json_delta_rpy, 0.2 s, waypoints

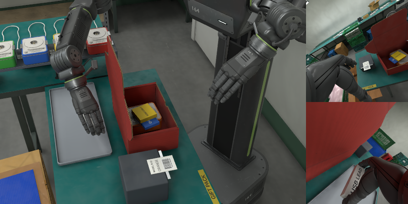R 589 -22 66, -6 3 -100, 20 98 2, 81, tips 13 -11 102, 18 89 104, 3 87 105, -11 81 102, -23 81 89. L 399 301 283, -3 -18 -98, -98 17 0, 81, tips 13 10 103, 18 -89 104, 3 -90 105, -11 -90 102, -24 -88 86. Base. Camera 1009 725 852, -50 -57 -65, -75 66 -1

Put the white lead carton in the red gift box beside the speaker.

{"right": {"position": {"x": 5.9, "y": -3.6, "z": 62.3}, "rotation": {"roll": 0.0, "pitch": 2.6, "yaw": -7.0}, "grip": 0.89, "thumb": {"thumb_x": -0.9, "thumb_y": 5.9, "thumb_z": 1.0}, "index": {"index_x": -1.1, "index_y": -13.1, "index_z": 3.0}, "middle": {"middle_x": 0.0, "middle_y": -3.9, "middle_z": 0.2}, "ring": {"ring_x": 0.2, "ring_y": 0.2, "ring_z": 0.1}, "little": {"little_x": 0.1, "little_y": 0.1, "little_z": 0.0}}, "left": {"position": {"x": 0.0, "y": -0.1, "z": 0.1}}}
